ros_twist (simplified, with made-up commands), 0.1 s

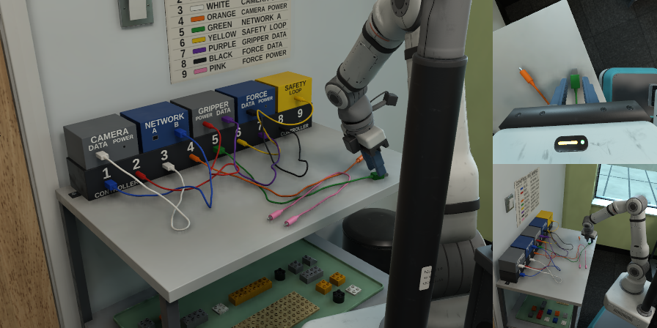R 484 -126 30, 4 -42 -91, -100 -9 0, 28. Camera -541 491 574, 87 -26 -42, -29 -96 -2

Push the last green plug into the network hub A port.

twist: {linear: {x: -0.003, y: 0.003, z: -0.040}, angular: {x: 0.00, y: 0.00, z: 0.00}}
gripper: {position: 0.028}
